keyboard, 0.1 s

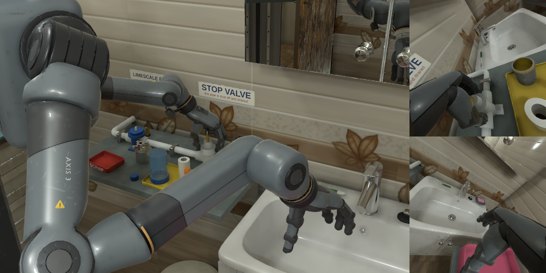R 173 603 716, 0 100 1, 82 0 57, 96, tips 17 -13 122, 29 106 123, 6 107 125, -18 107 121. L -23 753 1317, -1 100 1, -100 -1 5, 40, tips 15 -17 124, 26 -73 125, 6 -74 125, -13 -41 66. Base. Camera 819, -2 48 88, 100 5 0

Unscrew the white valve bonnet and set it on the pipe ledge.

L> d1 r1 q11 x17 thumb 0 -5 -2 index 0 2 -1 middle 0 2 -1
